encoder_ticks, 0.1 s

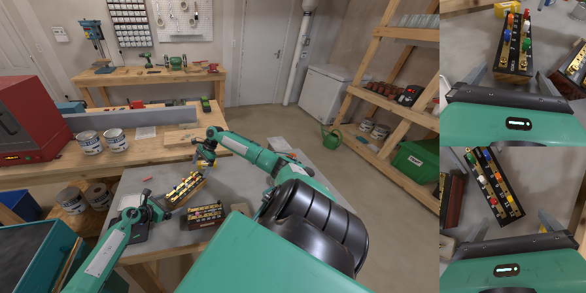R joints 16 57 -8 78 85 -84 105, 557 -544 93, 18 46 -87, 93 -37 0, 110. L joints 49 -13 -76 45 -79 36 -70, 561 -342 32, -3 -87 -50, -100 5 -1, 110. Torso joints 781. Camera 105 -76 726, 45 -65 -61, -82 -57 0
2225,2691,1960,2938,3012,1089,3243,110,2605,1896,1187,2559,1152,2456,1256,110,781

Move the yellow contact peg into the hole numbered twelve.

2182,2707,1992,2996,3005,1142,3372,98,2602,1880,1193,2531,1158,2459,1234,70,782
